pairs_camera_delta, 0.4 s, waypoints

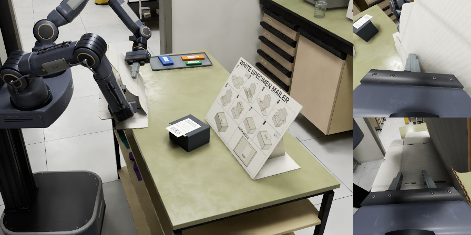R -238 -55 1787, -13 -15 98, 99 -8 12, 53. L -193 -191 1823, -14 91 -39, -91 4 40, 0. Base. Camera 1740, 0 -85 -53

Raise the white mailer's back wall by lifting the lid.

R: position x=+0 y=+11 z=+5 rotation rx=-2.5 ry=+0.2 rz=+0.0 | L: position x=-30 y=+36 z=+14 rotation rx=+1.8 ry=+0.3 rz=-1.0 grip=+1 | base forward=+0 left=+0 turn_left=+0.0
